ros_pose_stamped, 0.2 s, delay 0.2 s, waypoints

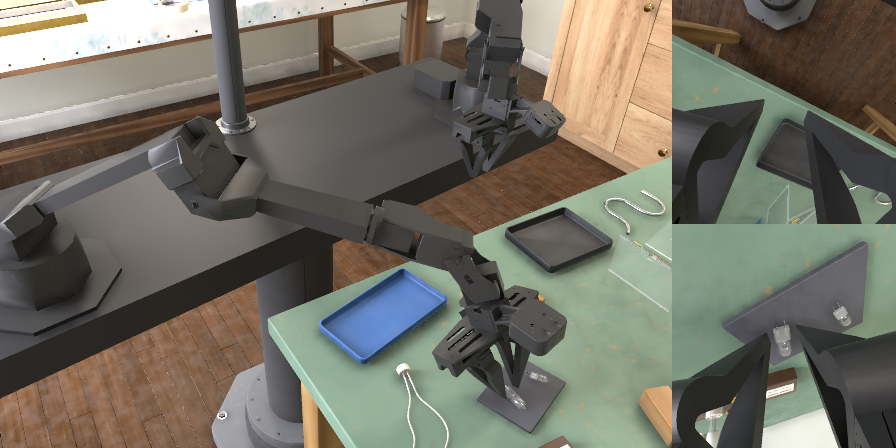R 591 -55 23, 43 16 -89, -3 99 16, 22. L 308 185 115, 2 -4 -100, -10 99 -5, 33. Camera 856 -525 650, -64 48 -60, 60 80 0
right_pose: {position: {x: 0.5912, y: -0.0546, z: 0.0235}, orientation: {x: 0.005, y: 0.972, z: 0.083, w: 0.221}}
right_gripper: {position: 0.0221}
left_pose: {position: {x: 0.3078, y: 0.1853, z: 0.1153}, orientation: {x: -0.050, y: 0.998, z: -0.022, w: 0.011}}
left_gripper: {position: 0.0330}

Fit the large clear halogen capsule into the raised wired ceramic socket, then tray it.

right_pose: {position: {x: 0.5927, y: -0.0539, z: 0.0216}, orientation: {x: 0.011, y: 0.972, z: 0.086, w: 0.221}}
right_gripper: {position: 0.0140}
left_pose: {position: {x: 0.3074, y: 0.1859, z: 0.1155}, orientation: {x: -0.051, y: 0.998, z: -0.022, w: 0.011}}
left_gripper: {position: 0.0335}
